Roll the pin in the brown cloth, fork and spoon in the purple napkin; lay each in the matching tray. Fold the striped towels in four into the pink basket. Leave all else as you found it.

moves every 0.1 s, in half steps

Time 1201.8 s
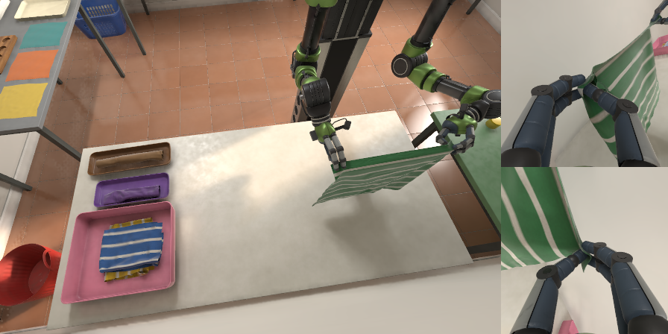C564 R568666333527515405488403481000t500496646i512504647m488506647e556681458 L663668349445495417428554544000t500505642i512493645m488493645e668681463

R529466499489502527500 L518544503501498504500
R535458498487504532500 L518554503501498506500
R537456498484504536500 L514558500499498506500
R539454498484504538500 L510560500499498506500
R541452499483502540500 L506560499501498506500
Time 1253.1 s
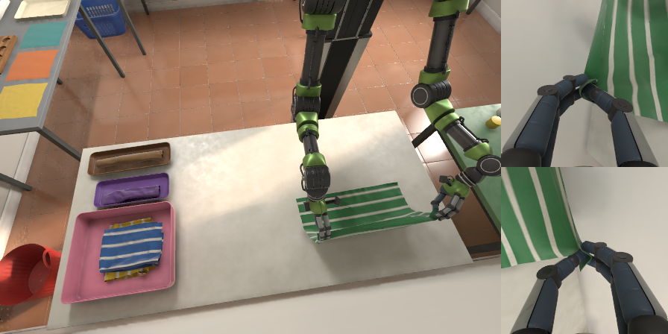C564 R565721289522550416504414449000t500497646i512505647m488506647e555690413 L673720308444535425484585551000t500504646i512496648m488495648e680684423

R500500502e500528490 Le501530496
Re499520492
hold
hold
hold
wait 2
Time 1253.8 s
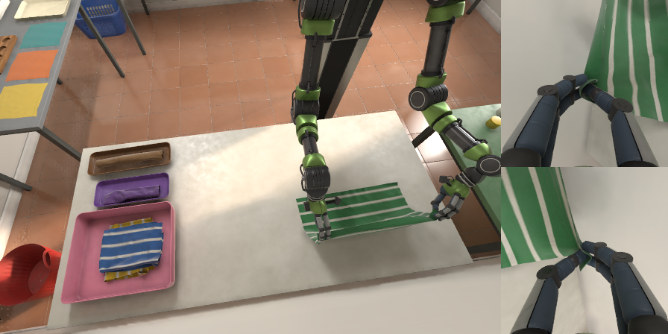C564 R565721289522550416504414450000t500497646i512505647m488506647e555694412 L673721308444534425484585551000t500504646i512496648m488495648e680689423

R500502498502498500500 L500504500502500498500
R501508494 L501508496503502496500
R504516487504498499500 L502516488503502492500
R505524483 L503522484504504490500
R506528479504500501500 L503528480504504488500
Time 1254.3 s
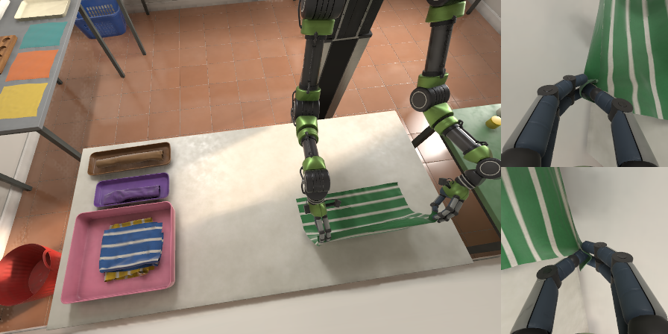C564 R565723287523552417504415448000t500497646i512505647m488506647e555693410 L674723306444538426487584552000t500504646i512496648m488495648e680687421

R506532479504500501500 L503532480504504487500
R505534481506500501500 L503534482502504486500
R503534482506500501500 L503534484502506486500
R503534482506500501500 L502536486502506488500
R503536484506500503500 L502536486504506488500
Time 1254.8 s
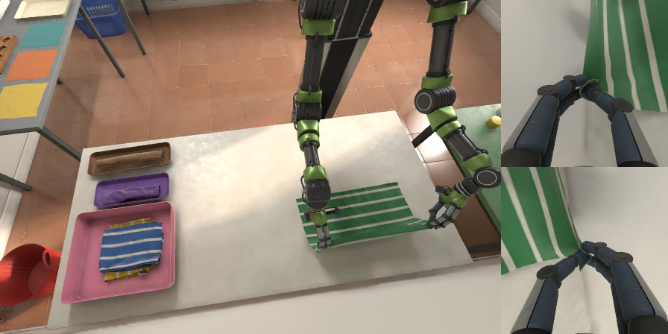C564 R566731283523555419504417445000t500497646i512505647m488506647e555690404 L674731302445544429497584555000t500504646i512496648m488495648e681683415

R503536484 L502536488504506488500
R502534488506500503500 L502532488504506488500
R502528490 L501528492504506490500
R501520494504500501500 L503520496
hold
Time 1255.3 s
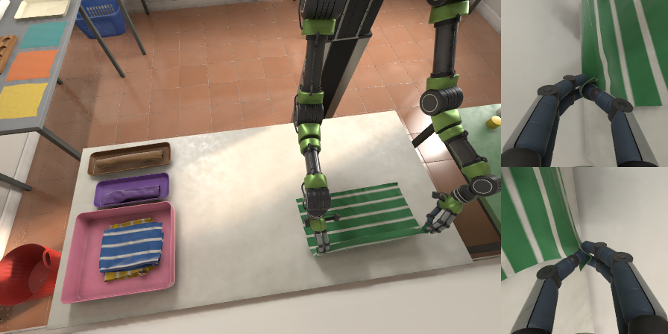C564 R566738279522558421505419442000t500497646i512505647m488506647e555687400 L675738299445550433505582557000t500504646i512496648m488495648e682679409

L502504502500502498500
R500500502 L500500502500500498500
hold
hold
hold
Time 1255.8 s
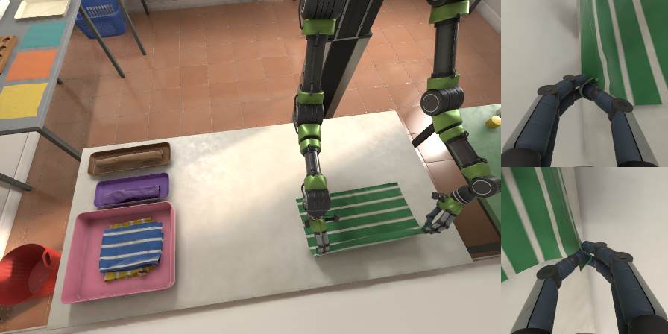C564 R567739279522558422505419441000t500497646i512505647m488506647e555687399 L675739299446550433506582557000t500504646i512496648m488495648e682678408

hold
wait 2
R499492508502500500500 L499494506502502500500
R498488512 L500488510504504499500
R497480520504500501500 L499480518505506497500
R495476528502500502500 L498476524501508494500
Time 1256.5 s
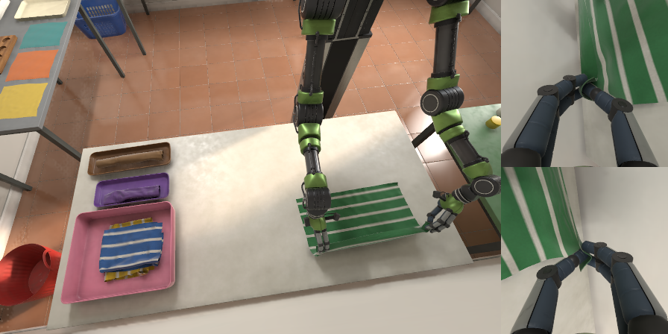C564 R566737281522559423506420440000t500497646i512505647m488506647e555687400 L675737300445552435508581558000t500504646i512496648m488495648e682678409

R494472534504500503500 L495474530499508492500
R493472539 L494474534499510492500
R493472539504500503500 L494476536501510492500
R493478541504500503500 L496480536501510492500
R493482541506500503500 L496482538503510492500
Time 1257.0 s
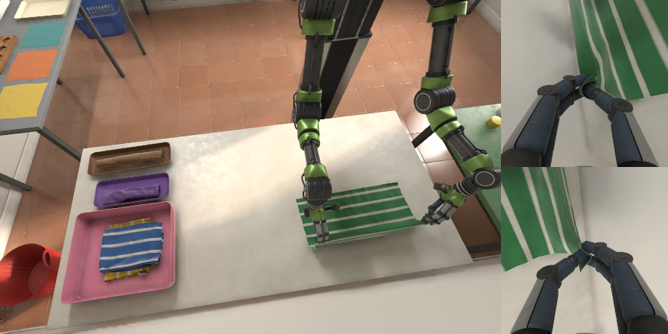C564 R565731289521562424507422438000t500497646i512505647m488506647e555691406 L674733307444556439517580558000t500503646i512496648m488495648e680683414

R493486543506500501500 L493484539503510492500
R493486543506500501500 L493484541504510490500
R492488545506500501500 L493486543504512490500
R490488547506500503500 L495488544504512490500
R490492547 L495492544501512492500
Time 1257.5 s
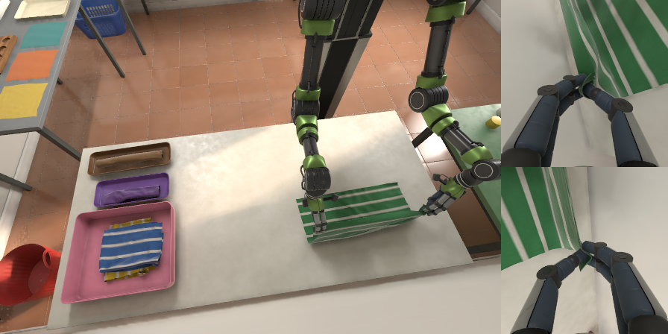C564 R563729298520565427508425435000t500497646i512505647m488506647e555694412 L673730316443561445526577558000t500503646i512496648m488495648e678687419

R492496545504500503500 L495494544499510492500
R492500545 L493500543497510491500
R493504543 L493504541498510489500
R493510543504500501500 L493510539498510489500
R493516541504500503500 L495514540499510492500
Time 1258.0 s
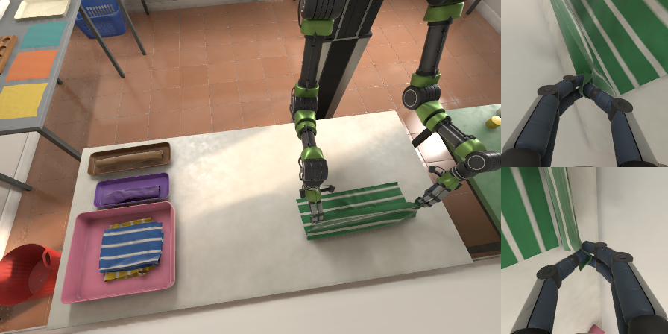C564 R562730307519567428509426433000t500497646i512505647m488506647e555697420 L671731325443564449536575555000t500503645i512496648m488495648e676691426

R493520541506500503500 L495518540501510492500
R493524541506500503500 L496522538503510492500
R493524541506498501500 L496524538503510492500
R493526541506498501500 L494524537503510492500
R493526539506500501500 L494526537503510492500
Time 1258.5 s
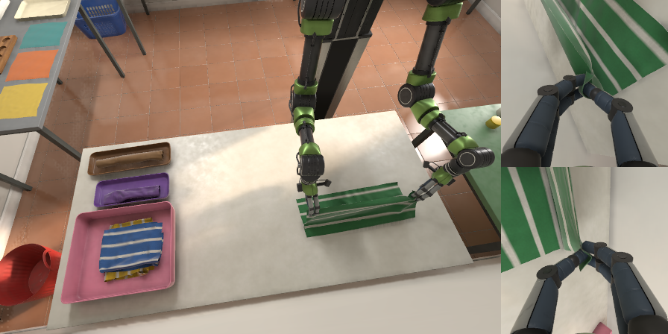C564 R560736316519570431510429430000t500497646i512505647m488506647e555699426 L670736332443568454544572554000t500503645i512496648m488495648e674694432

R494526537506500501500 L494524536503510492500
R494526537 L496526534503510494500
R494526537504500503500 L496524534503508494500
R494528536504500503500 L494526534501508494500
R494530536 L494528534501508494500
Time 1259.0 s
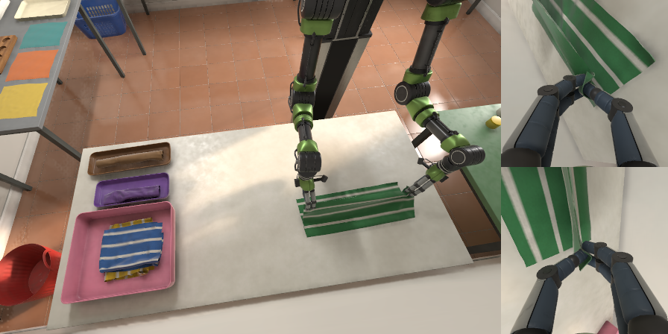C564 R559741323518572433511431428000t500497646i512505647m488506647e555701433 L669741339444571459550569552000t500503645i512496648m488495648e672696437

R494530534504500501500 L495530532501508494500
R494530534504500501500 L495530532501508494500
R493528529 L497528528499506494500
R496524526 L498524524
R497518520502500500500 L499518518500504498500
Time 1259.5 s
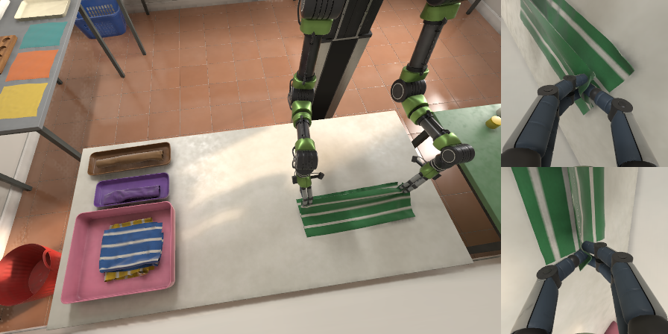C564 R558748329517574435511433427000t500497645i512505647m488506647e555702438 L668748345445574462555567550000t500503645i512496648m488495648e671698442

L498510510500502498500
R499504506
hold
hold
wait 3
R499500504 L501500504
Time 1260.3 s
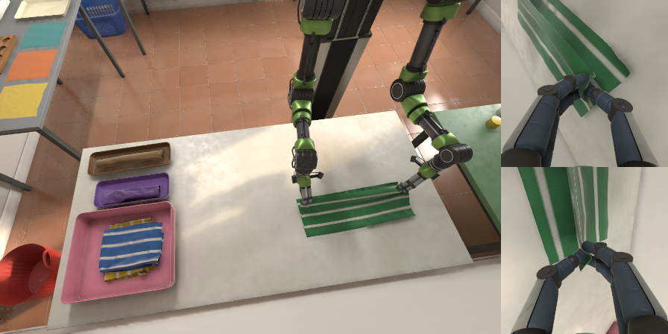C564 R558749330517574435511433426000t500497645i512505647m488506647e555702439 L668749346445574462556567549000t500503645i512496648m488495648e671698443

R499504506500498500500 L501502508
R498508510 L500506512500502500500
R498510514502498502500 L500510514500502498500
R497514516 L499514516500504498500
R497514516 L497514516
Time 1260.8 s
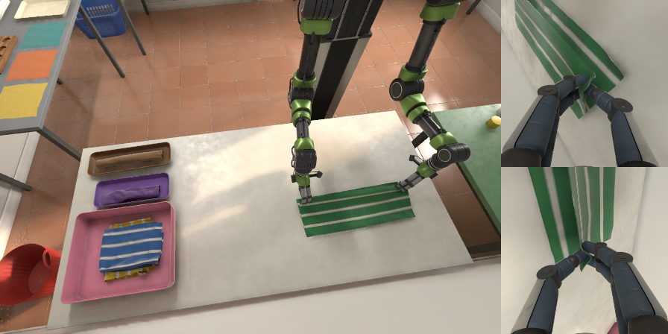C564 R558751332517575436513434426000t500497645i512505647m488506647e555702441 L668751348445575463557566549000t500503645i512496648m488495648e670699444

R497516516 L497516516
R495516515 L499516516498502498500
R495518515 L499518516
R496518513 L500518514
R498518514 L498518512
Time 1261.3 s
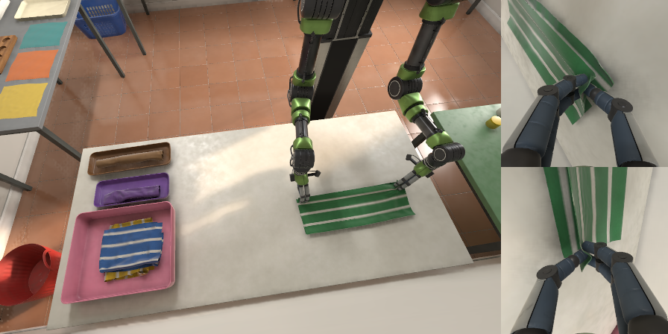C564 R557755335517575436513434426000t500497645i512505647m488506647e555702444 L668755351445575464558566548000t500503645i512496648m488495648e670700447

R498518512 L498516510
R497514508 L500514510
R497510506 L501510508
R497506504
hold
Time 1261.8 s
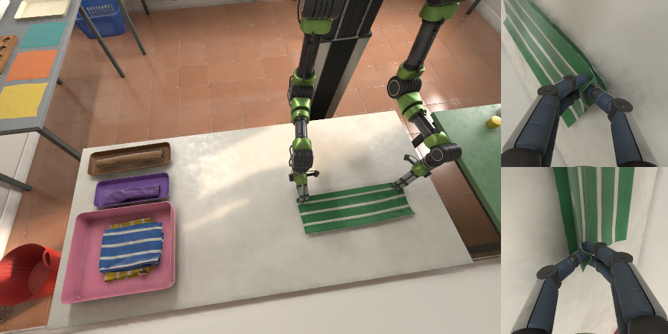C564 R556758336517575436513434426000t500497645i512505647m488506647e555702445 L668758352445575463558566548000t500503645i512496648m488495648e669700448

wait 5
R500498502i500485492
R499496504t500512493i500490494m500489494 Lt500489494i500511494m500511494
Rt500503497i500496497m500495497 L500496502t500497498i500504497m500505497
R499494504t500489500i500508499m500506499 L502496502t500511500i500491499m500493499
R499494504t500494501i500502500m500501500 L502494502t500505501i500498499m500500499
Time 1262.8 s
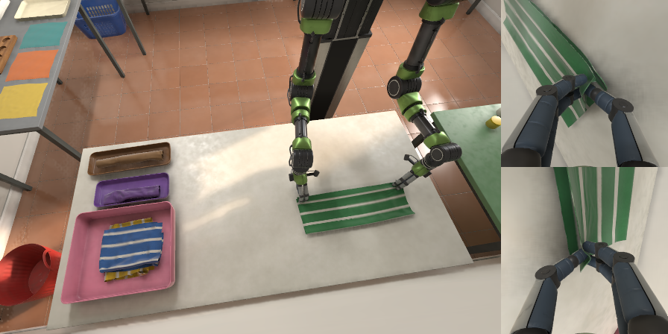C564 R556758336517575436513434426000t500495645i512507647m488507647e555702445 L668757352445575463558566548000t500505645i512494647m488493648e669700449

R499494506t500485501i500511500m500510500 L503494505t500513500i500490499m500491498
R499494508t500494500i500504500m500504500 L505494505t500505500i500496500m500497499
R498494514t500491500i500509500m500509500 L511496510t500510500i500490500m500490500
R497492520t500498500i500503500m500503500 L516494513t500503500i500496500m500496500
R494492525t500495500i500506500m500506500 L523494518t500506500i500493500m500493500
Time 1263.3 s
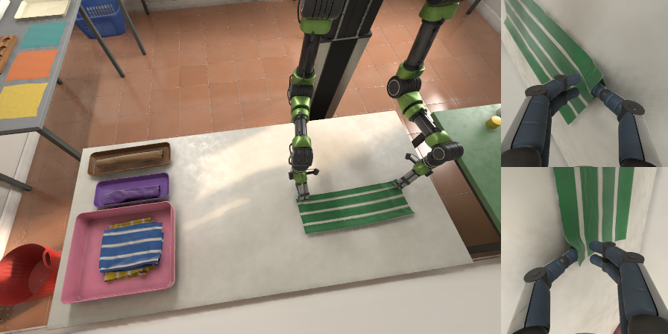C564 R556757338517575436513434426017t500482646i512516647m488516647e555702447 L669757353445575463558566548016t500518646i512484647m488485646e670700449

R493490529 L529490519t500503500i500496500m500496500
R492490533t500496500i500504500m500504500 L533488520t500504500i500496500m500495500
R492488533t500497500i500503500m500504500 L531484519t500503500i500496500m500496500
R493486527 L526482516
R494482521t500498500i500503500m500503500 L518480513t500502500i500497500m500497500
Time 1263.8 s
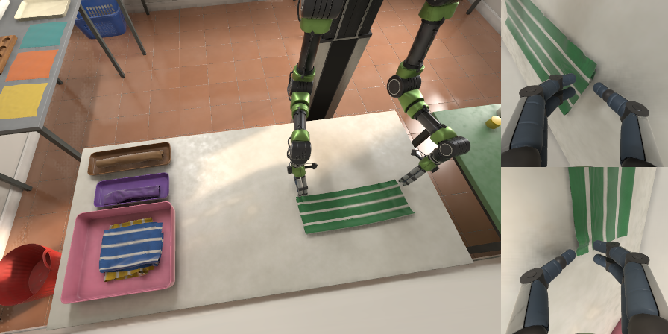C564 R555754344517575436513434426026t500478646i512521647m488521647e556702453 L676754357445575463558566548026t500522646i512479647m488479646e670701451

R497478516i500502500 L514474511t500502500
R498472514t500498500i500502500m500502500 L511470508t500502500i500498500m500498500
R500468514 L509464508
R500462512t500498500i500502500m500502500 L505460505t500502500i500498500m500498500
R501458508 L505456505
